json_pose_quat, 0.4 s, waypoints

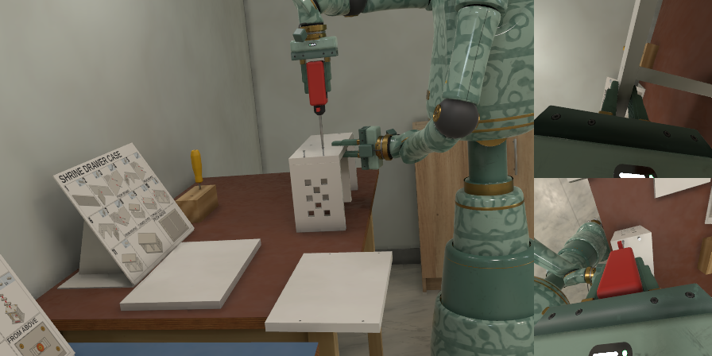R 421 127 1174, 1 0 -100, 100 -7 1, 42. L 393 -11 992, 95 -31 1, 0 -2 -100, 17. Base. Camera 301 1728 1297, 16 -96 -21, -98 -14 -11
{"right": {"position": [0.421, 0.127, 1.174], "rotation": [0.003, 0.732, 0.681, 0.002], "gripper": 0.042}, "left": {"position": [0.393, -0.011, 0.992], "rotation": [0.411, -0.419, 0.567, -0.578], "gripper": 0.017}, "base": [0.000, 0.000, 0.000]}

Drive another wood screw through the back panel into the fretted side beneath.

{"right": {"position": [0.421, 0.124, 1.158], "rotation": [0.002, 0.734, 0.679, -0.003], "gripper": 0.032}, "left": {"position": [0.394, -0.011, 0.993], "rotation": [0.406, -0.422, 0.553, -0.592], "gripper": 0.000}, "base": [0.000, 0.000, -0.001]}
